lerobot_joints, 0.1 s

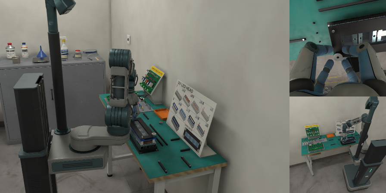R joints 11 -83 4 124 0 52 -153, 320 254 99, 0 0 -100, -71 -70 0, 39, tips 0 -29 157, 29 0 157, 0 29 157, -29 0 157. Torso joints 536. Base. Camera 92 -1200 792, 20 91 -36, 98 -20 3
{"j1.pos": 11.2, "j2.pos": -82.5, "j3.pos": 3.9, "j4.pos": 123.8, "j5.pos": 0.0, "j6.pos": 52.3, "j7.pos": -153.1, "grip.pos": 25, "thumb_x.pos": 0.0, "thumb_y.pos": -29.2, "thumb_z.pos": 157.1, "index_x.pos": 28.9, "index_y.pos": 0.0, "index_z.pos": 157.0, "middle_x.pos": 0.0, "middle_y.pos": 29.2, "middle_z.pos": 157.1, "ring_x.pos": -29.1, "ring_y.pos": 0.0, "ring_z.pos": 157.2, "t1.pos": 536.5, "forward.pos": 0.0, "left.pos": 0.0, "turn_left.pos": 0.0}

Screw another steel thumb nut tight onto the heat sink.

{"j1.pos": 11.2, "j2.pos": -82.5, "j3.pos": 3.9, "j4.pos": 123.8, "j5.pos": 0.0, "j6.pos": 52.3, "j7.pos": -152.1, "grip.pos": 20, "thumb_x.pos": 0.0, "thumb_y.pos": -25.2, "thumb_z.pos": 157.0, "index_x.pos": 24.9, "index_y.pos": 0.0, "index_z.pos": 157.0, "middle_x.pos": 0.0, "middle_y.pos": 25.2, "middle_z.pos": 157.1, "ring_x.pos": -25.1, "ring_y.pos": 0.0, "ring_z.pos": 157.2, "t1.pos": 536.5, "forward.pos": 0.2, "left.pos": 0.0, "turn_left.pos": 0.0}
